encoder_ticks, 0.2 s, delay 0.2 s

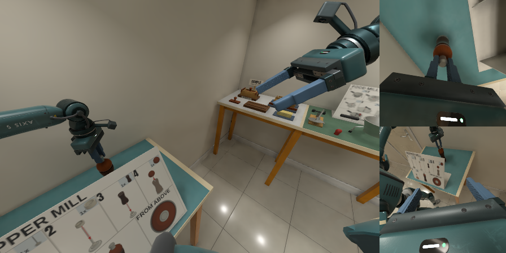R joints 64 69 -15 113 -54 91 -15, 362 -241 475, 22 76 -61, 94 -33 -7, 110. L joints 102 47 -110 86 -81 80 -52, 518 282 193, 0 0 -100, -100 -1 0, 21. Torso joints 494. Base. Camera 116 -15 578, 82 -13 -56, -16 -99 0
2771,2832,1874,3329,1438,3085,1881,110,3213,2585,800,3032,1128,2962,1453,21,494,0,0,2048

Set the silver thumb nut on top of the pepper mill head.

2775,2829,1871,3326,1436,3087,1882,110,3202,2588,811,3034,1118,2963,900,0,493,0,0,2048
